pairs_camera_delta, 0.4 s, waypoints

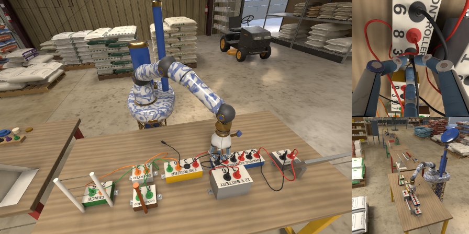R 209 188 768, 6 80 60, -22 59 -77, 16, tips 0 -15 147, 14 8 147, -14 8 147. Base. Camera 714, -6 -80 -60

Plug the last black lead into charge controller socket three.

position x=+0 y=+4 z=+3 grip=-16 thumb thumb_x=+0 thumb_y=+8 thumb_z=+0 index index_x=-8 index_y=-4 index_z=+0 middle middle_x=+7 middle_y=-4 middle_z=+0 | base forward=+0 left=+0 turn_left=+0.0
